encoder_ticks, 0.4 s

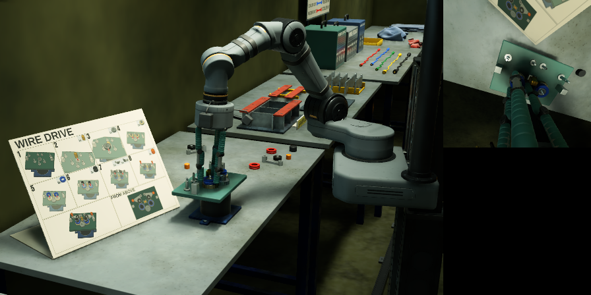R joints 35 -81 30 83 -20 74 -25, 481 220 124, 5 7 -100, 77 -64 -1, 36. Torso joints 717. Base. Camera 181 1736 699, 17 -94 -31, -98 -18 1
2441,1129,2387,2993,1824,2885,1761,36,717,0,0,2048

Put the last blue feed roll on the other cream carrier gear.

2440,1130,2384,2994,1821,2888,1762,51,717,0,0,2048
